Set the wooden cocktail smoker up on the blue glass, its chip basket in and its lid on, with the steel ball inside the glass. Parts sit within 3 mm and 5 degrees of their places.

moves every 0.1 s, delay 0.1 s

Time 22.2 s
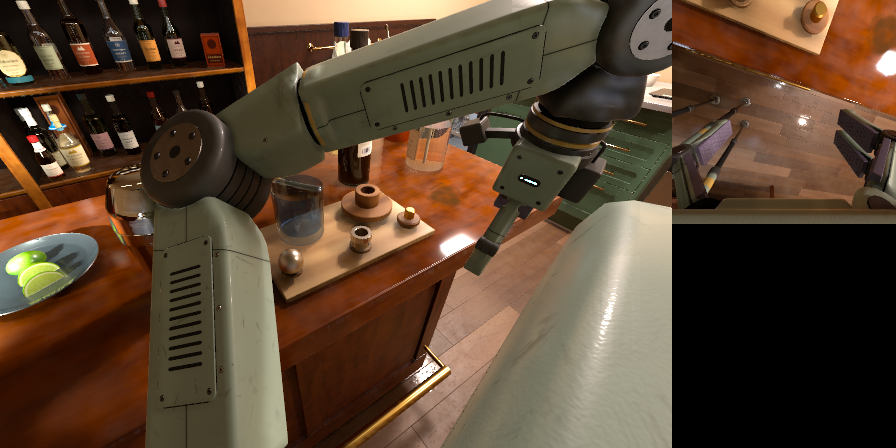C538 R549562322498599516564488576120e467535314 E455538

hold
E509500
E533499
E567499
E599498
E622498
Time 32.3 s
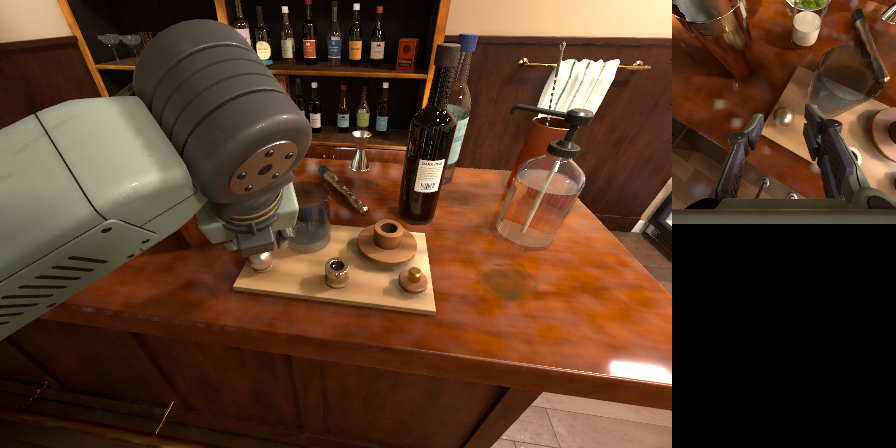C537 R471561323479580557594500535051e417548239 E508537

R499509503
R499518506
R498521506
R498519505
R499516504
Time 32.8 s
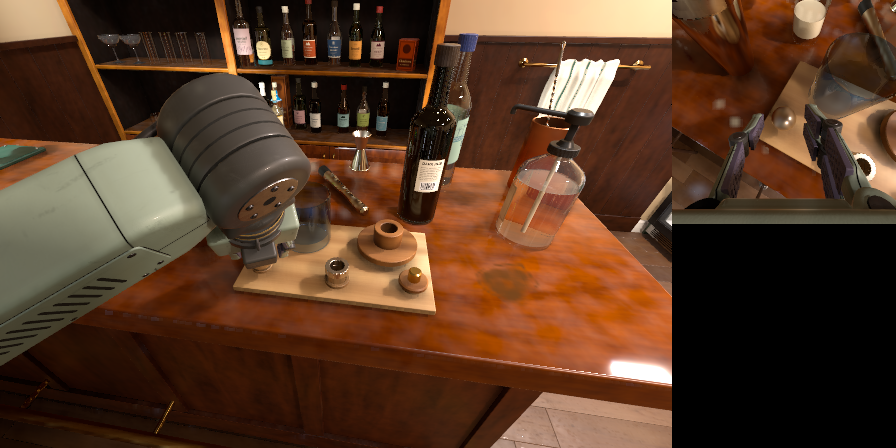C537 R470569326479580557594500535051e416552240 E508537

R499512503
R499507502
hold
hold
R501500500500500500473
hold
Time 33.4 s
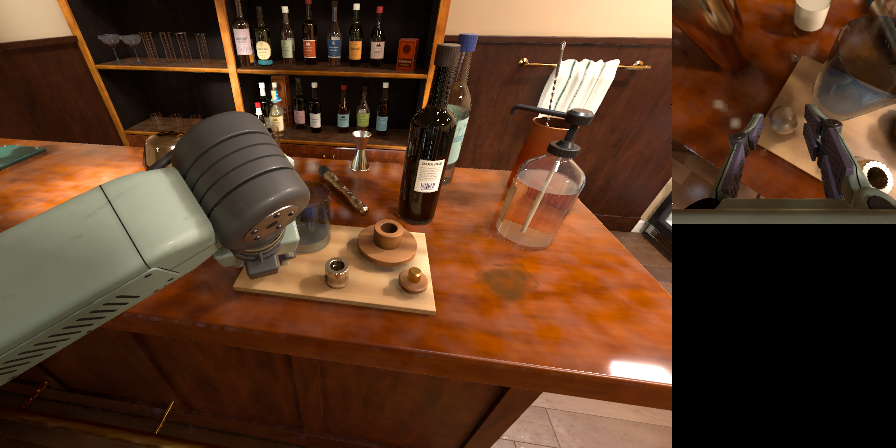C537 R470573327479580557594500535051e415554240 E508537

R500500500
hold
hold
hold
hold
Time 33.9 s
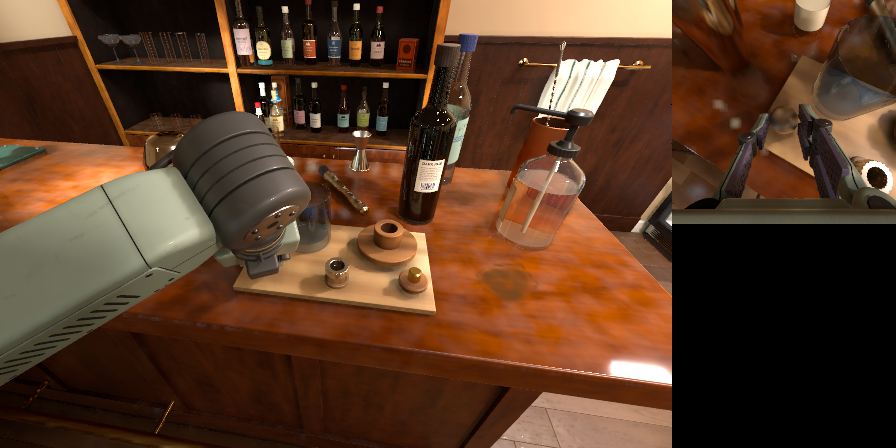C537 R470573327479580557594500535036e415554240 E508537

hold
R500490500499501500500
R500479500497501499500
R500467500494501498500
R502460501491502498500
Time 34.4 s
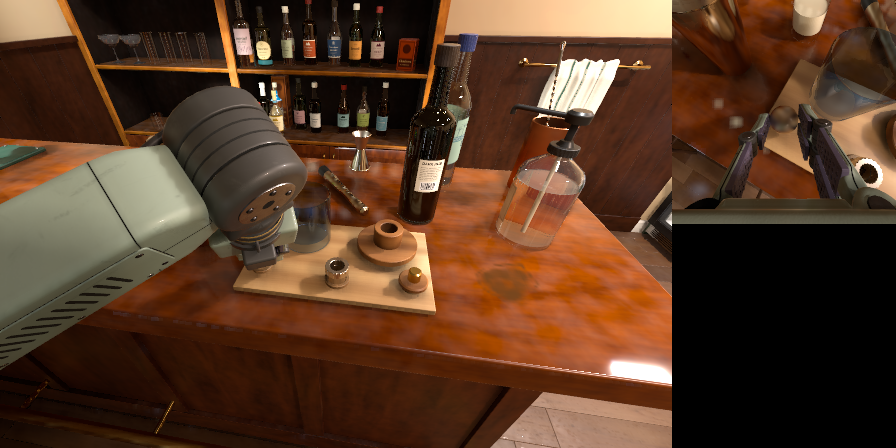C537 R470566327481582554594500534036e417549242 E508537

R507458508489502498500e512474535
R513461516488502497500e513483557
R515472521490502497500e514493562
R515482521492502498500e515495551
R514489518494502499500e514496538
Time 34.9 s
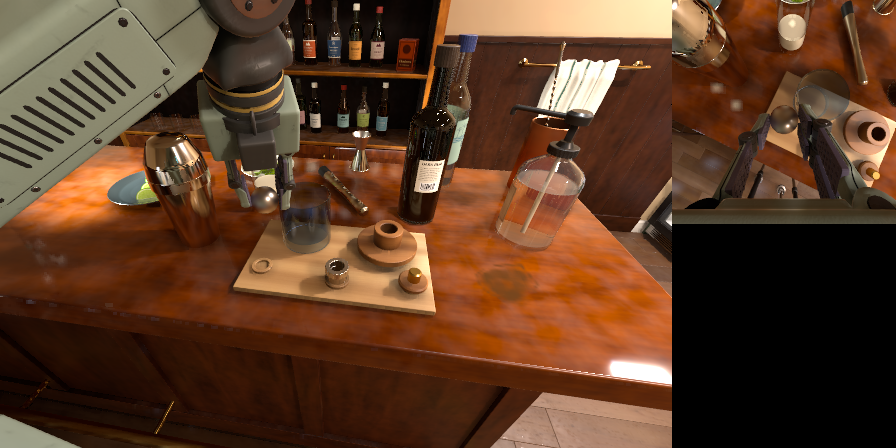C537 R476547333488592537596500529036e424541267 E508537

R513492516495501499500e514494527
R515495520494502498500e516489523
R518498524491503497500e520486524
R515506518492502497500e514489514
R507513509495501498500e504498505
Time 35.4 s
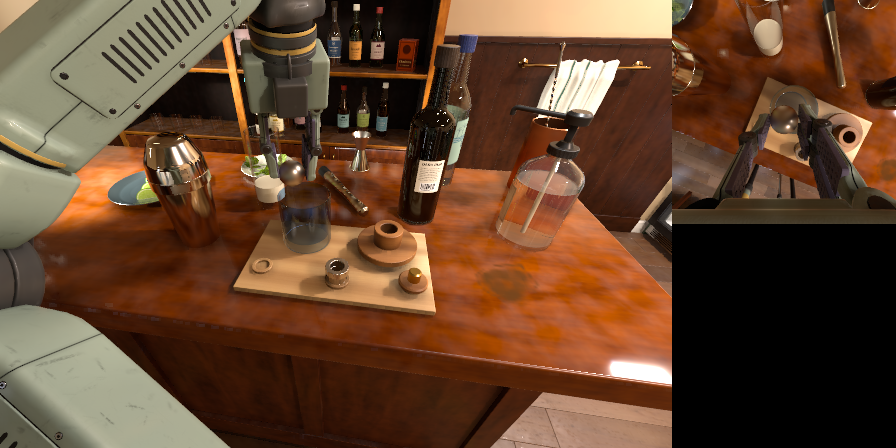C537 R484544345493597523597501525036e433535280 E508537

R502510502497501499500
hold
hold
hold
hold
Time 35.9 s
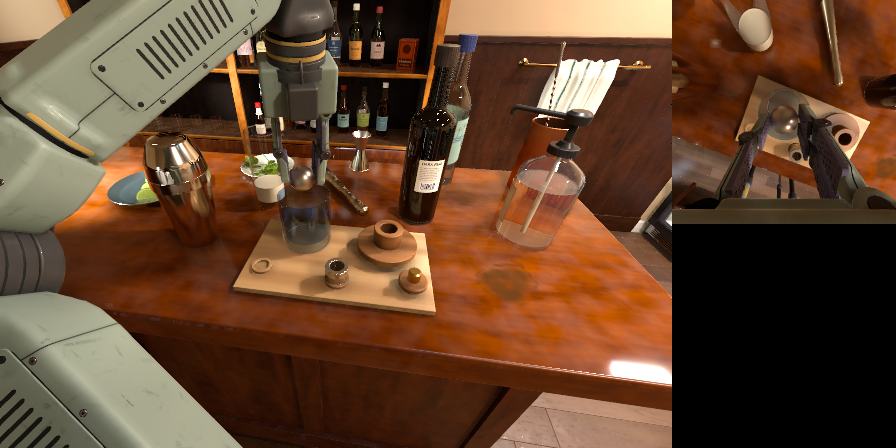C537 R485548346495598520597500524036e433536281 E508537

R500508501498500499500
R500517501495500498500
R499520501493500498500
R499520501492500498500
R500520501492500498500
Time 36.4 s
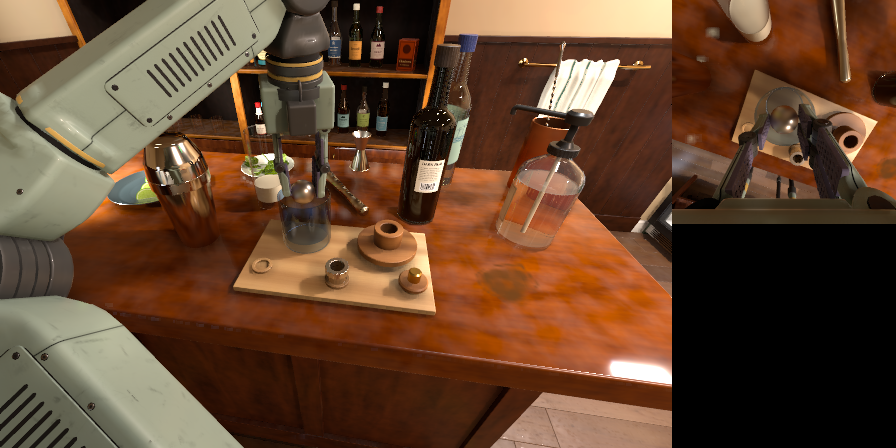C537 R485556346498599510597500524036e431540284 E508537

R500520501493500499500e500502502
R500518501494500499500e500496496
R500515500495500499500e500498497
R500512500
R500509500
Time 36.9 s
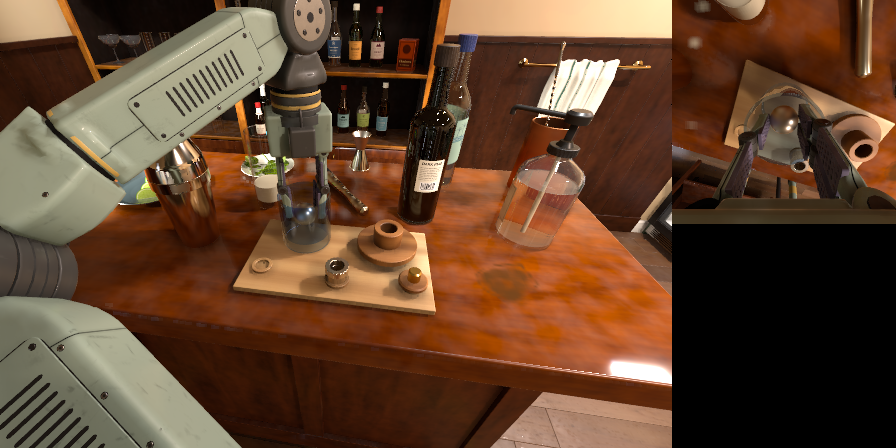C537 R485565347500600500597500524036e431540284 E508537

R500504500
hold
hold
R500500500500500499510
hold
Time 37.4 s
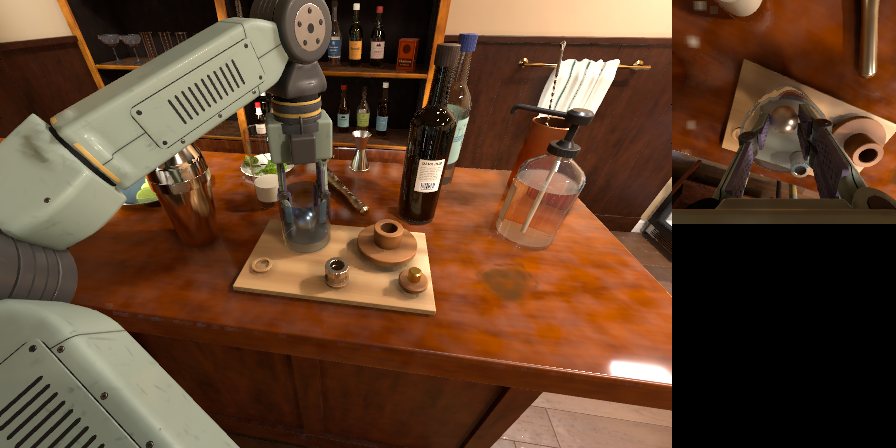C537 R485566347500600500597500524037e431541284 E508537

R500500500500500500500
hold
R500500500500500500497
hold
hold
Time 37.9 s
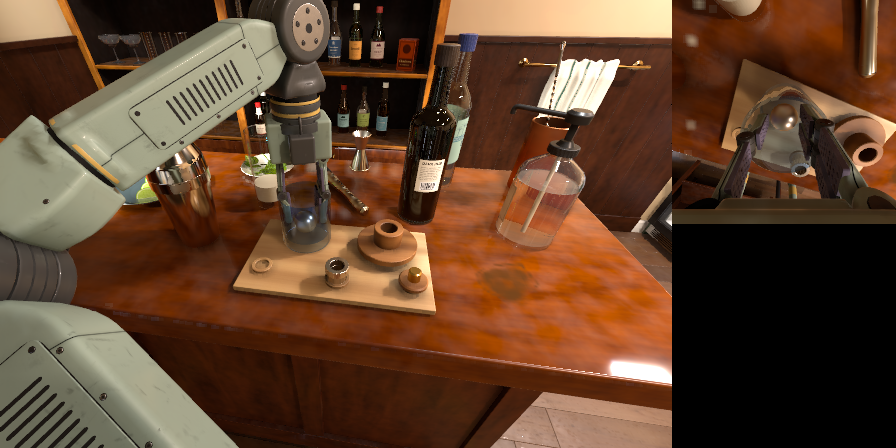C537 R485566347501600500597499524037e431541284 E508537

hold
hold
R500491500503500501500
R500481500506500502500
R500474499508500502500
R502472498509501502506
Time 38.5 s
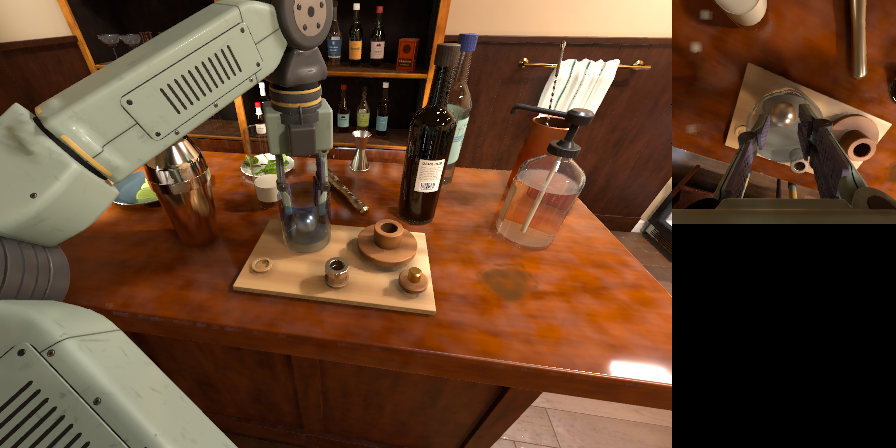C537 R485559347498600508597500524036e432537281 E508537

R509474496511504500500e500497497
R518479494513508499513e497504500
R530491491514511499500
R540500487515513499508
R545506485516513499500
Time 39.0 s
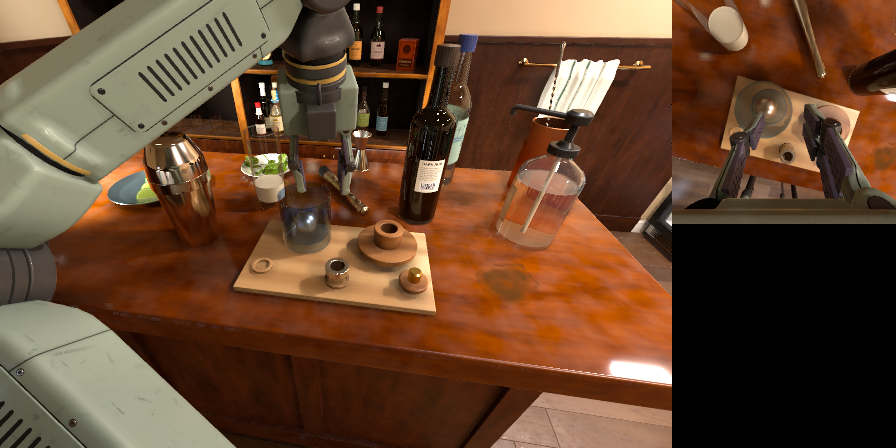C537 R498551342502595532600495508053e431538280 E508537

R544509485517512500510
R541514486517512501500
R536518488516512501507
R523519493513510501500
R510517497509507500500
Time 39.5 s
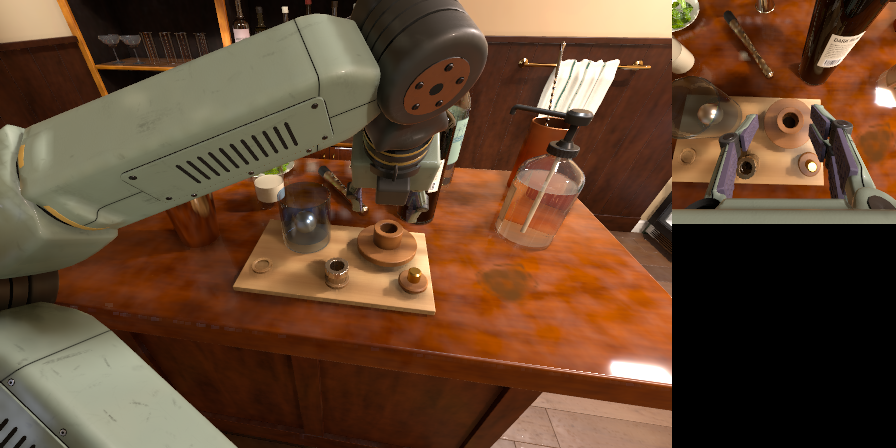C537 R517558336508582556599499487066e430539280 E508537

R503511499
hold
hold
hold
hold
R501507502500500501500
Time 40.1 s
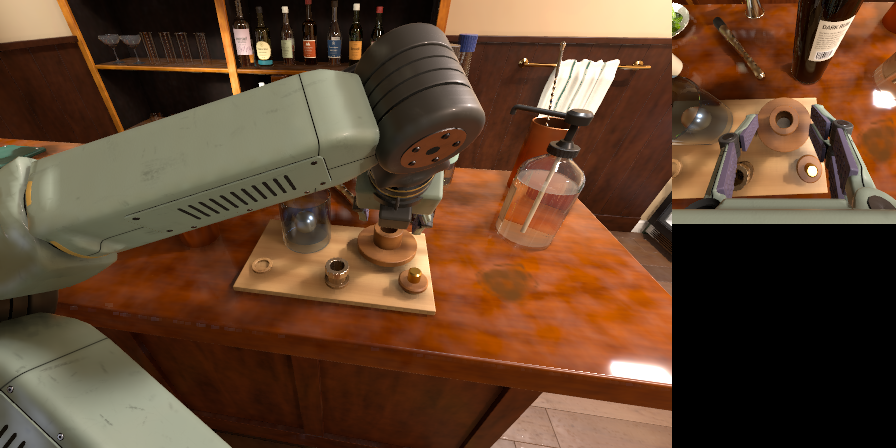C537 R518561336511579561599499483066e428543280 E508537

R501513503
R501515504e498508505
R500513504
R500512503
R500510503
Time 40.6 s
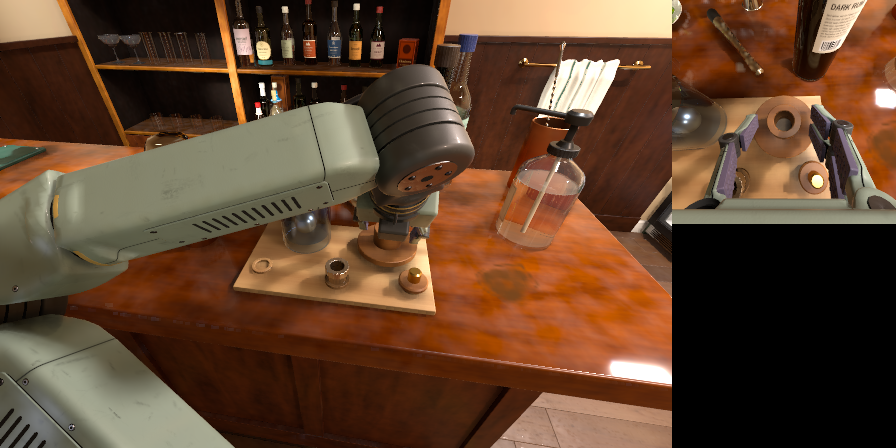C537 R518568338510579561599500483066e427546282 E508537

R501505502
hold
R500500500
R500500500500500500467
hold
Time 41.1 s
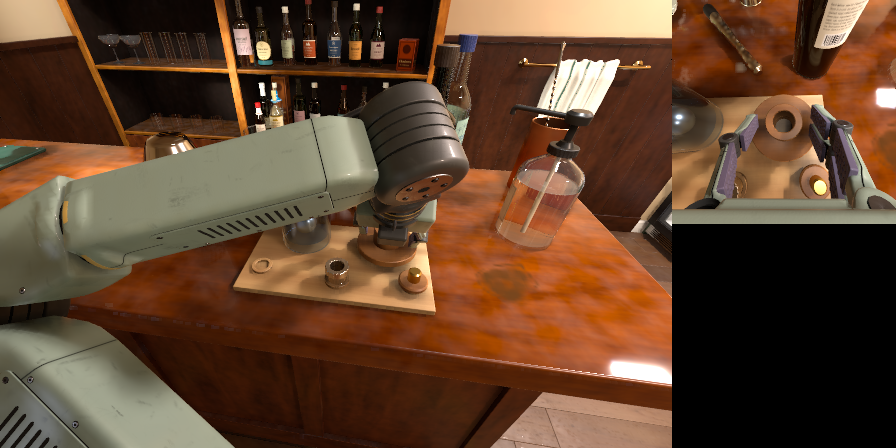C537 R518570338510579561599500483064e427546282 E508537

R500500500
hold
hold
hold
hold
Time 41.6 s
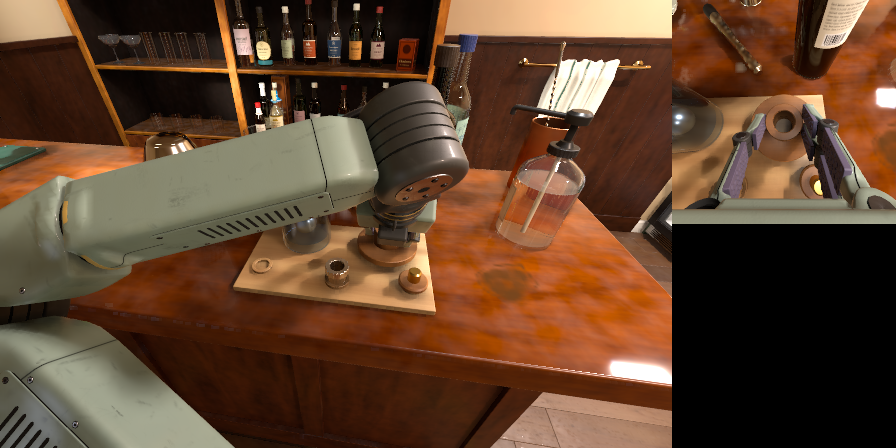C537 R518570338510579561599500483045e427546282 E508537

hold
R500489500
R500476500500499500500
R498462500500497500500
R494454501500496500500
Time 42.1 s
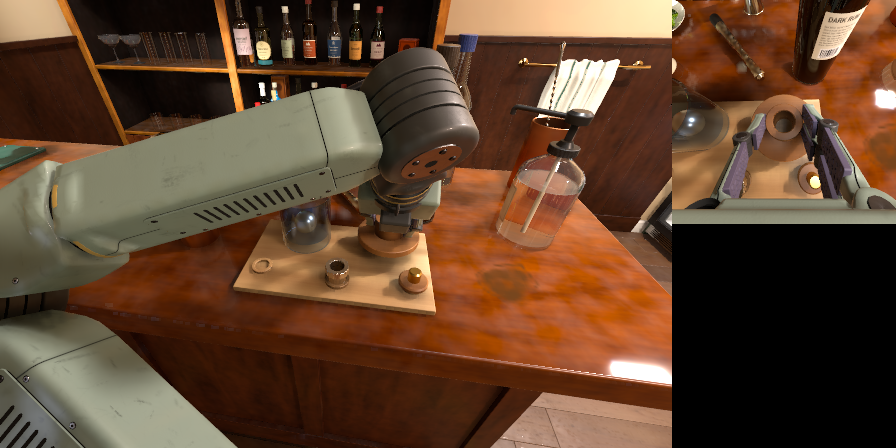C537 R518560338509579561599500485045e429541282 E508537

R481456504500496500500
R467464508500496500500
R457473510501496500500
R452480511501495500500
R451488511500495500500
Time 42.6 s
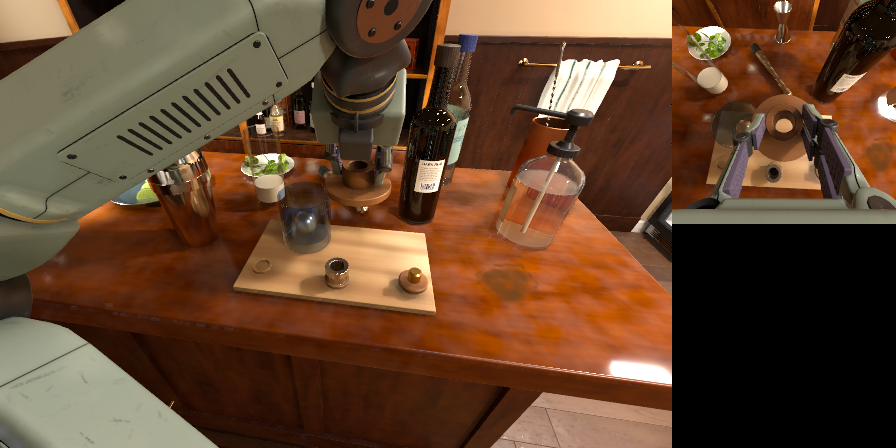C537 R500542342505579561600500492045e426541274 E508537

R454496510500496500500e486518487
R468507507501496501500
R484514504501497501500
R495510501
R499504500
